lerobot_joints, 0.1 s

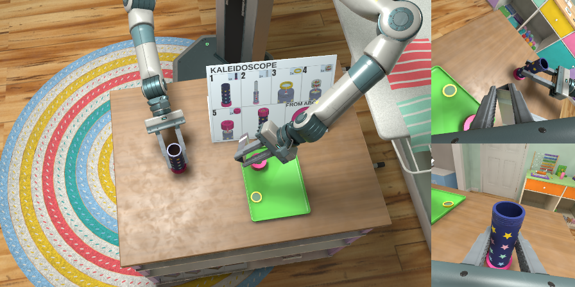R joints 38 -14 -61 54 -141 21 -14, 648 364 75, 44 79 -42, 88 -48 0, 46. L joints -15 88 -13 98 -54 32 -5, 526 538 173, 51 -44 -74, 12 -81 57, 27. Torso joints 814. Base. Camera 929 808 1395, -29 -28 -92, -67 74 -1
{"right_j1.pos": 38.1, "right_j2.pos": -13.8, "right_j3.pos": -60.9, "right_j4.pos": 54.1, "right_j5.pos": -140.7, "right_j6.pos": 21.3, "right_j7.pos": -14.0, "right_grip.pos": 36, "left_j1.pos": -15.3, "left_j2.pos": 88.4, "left_j3.pos": -12.8, "left_j4.pos": 97.9, "left_j5.pos": -53.8, "left_j6.pos": 31.8, "left_j7.pos": -4.7, "left_grip.pos": 21, "t1.pos": 814.1, "forward.pos": 0.0, "left.pos": 0.0, "turn_left.pos": 0.0}

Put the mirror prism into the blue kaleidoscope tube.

{"right_j1.pos": 38.0, "right_j2.pos": -13.8, "right_j3.pos": -60.9, "right_j4.pos": 54.0, "right_j5.pos": -140.7, "right_j6.pos": 21.3, "right_j7.pos": -14.0, "right_grip.pos": 28, "left_j1.pos": -14.1, "left_j2.pos": 92.1, "left_j3.pos": -18.8, "left_j4.pos": 102.3, "left_j5.pos": -30.7, "left_j6.pos": 19.8, "left_j7.pos": -38.6, "left_grip.pos": 0, "t1.pos": 813.9, "forward.pos": 0.0, "left.pos": 0.0, "turn_left.pos": 0.0}
